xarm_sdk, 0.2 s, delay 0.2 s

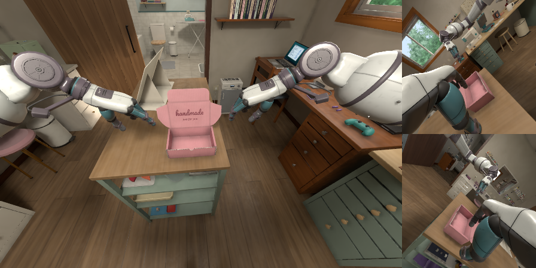R 603 -209 198, 21 17 -96, -1 99 17, 40, tips 21 17 153, 22 99 155, 9 54 93. L 612 190 191, 19 -18 -97, 6 98 -17, 68, tips 21 2 153, 22 -118 155, 8 -55 93. Base. Head -6 46. Camera 219 -8 525, 69 -7 -72, -10 -99 0
right.set_servo_cartesian([602.9, -209.0, 197.5, 170.1, 12.1, 178.4])
right.set_gripper_position(284)
right.move_thumb(21.5, 16.8, 153.1)
right.move_index(21.7, 99.4, 154.8)
right.move_middle(8.8, 54.4, 93.3)
left.set_servo_cartesian([611.6, 189.6, 190.7, -169.7, 11.2, 178.7])
left.set_gripper_position(485)
left.move_thumb(21.5, 2.0, 152.9)
left.move_index(21.6, -117.8, 154.7)
left.move_middle(8.1, -54.8, 93.5)
base.move(0.0, 0.0, 0.0)
head.move(-6.0, 46.0)

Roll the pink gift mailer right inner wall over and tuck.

finish()
